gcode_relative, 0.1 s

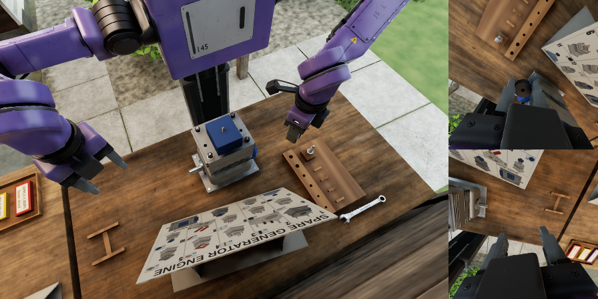R 389 -383 1126, 0 0 -100, 42 -91 0, 60. L 438 70 1034, 1 1 -100, 44 -90 0, 30. Base. Camera 643 -215 1539, -43 16 -89, 42 91 -4

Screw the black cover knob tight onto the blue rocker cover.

T2 G91 G1 X-8.9 Y-19.9 Z10.7 A0.1 B0.0 C4.4 S24.0
